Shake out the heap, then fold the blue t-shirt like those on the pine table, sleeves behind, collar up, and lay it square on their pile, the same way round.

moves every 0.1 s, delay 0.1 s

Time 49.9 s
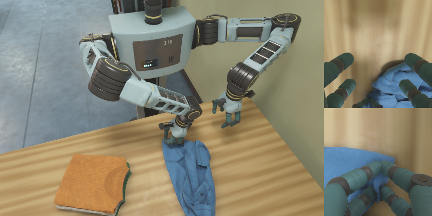C554 R508681340473596492473501596000t519499631i519508633m481508633r481492633e463584336 L560650350500600500530500405058t519538631i519464631m481464631r481536631e611588407

R484486498504499488500 Li500497500
R484487498504499488500 L498501499500501499500r500507501
R484487498504499488500 L495504498501502497500t500501500i500497500m500497500
R483487497504499488500 L493506497501503496500r500501500
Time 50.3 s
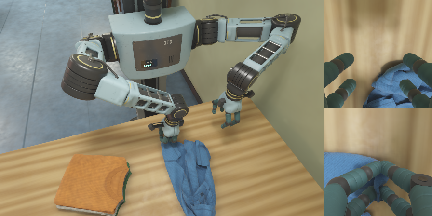C554 R503677340488599496472500596000t519499631i519508633m481508633r481492633e449579333 L560650349500600500529500404058t519537631i519463631m481463631r481537631e611589407

R483487498504499488500 L491508496501503495500t500499500i500502500m500502500r500498500e491494483
R482492498503499489500 L491509495501503495500i500501500m500501500r500499500
R482497498503499489500 L490510494500504494500
R481501498503500490500 L490511494500504494500t500499500
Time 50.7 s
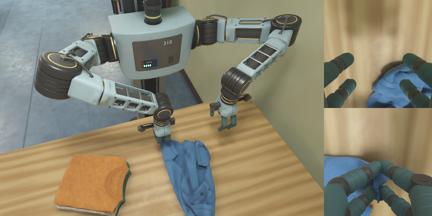C554 R498673339500600500471501596000t519499631i519508633m481508633r481492633e434577332 L558653348505600501526500404057t519537631i519464631m481464631r481536631e608587402

R481502498503500490500 L489511494501505494500i500501500m500501500r500499500
R481502498503500490500 L489512493501505493500t500496499i500507499m500507499r500493499
R481503499504500490500e459516505 L489512493501505493500t500499500i500501500m500501500r500499500
R482503499504500490500e457520507 L489513493501505493500t500495499i500507499m500507499r500493499
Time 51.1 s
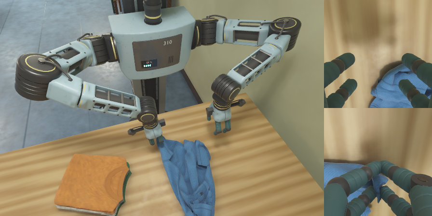C554 R492674338514599504471501596000t519499631i519508633m481508633r481492633e420579333 L555657345514599502520499402052t519534631i519467631m481467631r481534631e604586394

R481503499503500490500e457522510 L488513493501505493500t500499500i500501500m500501500r500499500
R482503499503500490500e458523512 L488513493501505493500i500499500m500499500r500501500
R483502498503500491500e460522514 L489512493501504493500i500498501m500498501r500502501
R488501499502500494500 L490512494500504493500
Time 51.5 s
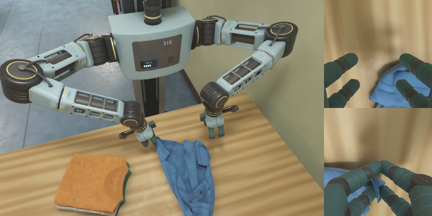C554 R487675337524597507470500596000t519499631i519508633m481508633r481492633e405586336 L551661343521598502515499401048t519533631i519469630m481469631r481531631e598586386

R493501500 L490512494500505493500t500499500i500501500m500501500r500498500
R498500501 L490511494500505494500i500501500m500501500r500499500
L491511494501504494500
L492511495501504494500t500496500i500507499m500507499r500494499
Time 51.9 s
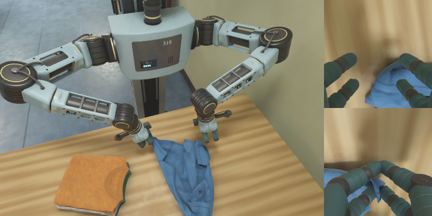C554 R483675337530595509470500596000t519499631i519508633m481508633r481492633e398590339 L548666340530595502509499400048t519532631i519468631m481468631r481532631e592587380

L492510496501504495500t500499500i500501500m500501500r500499500
L493508496500503496500
L494506497500503496500
L497504498
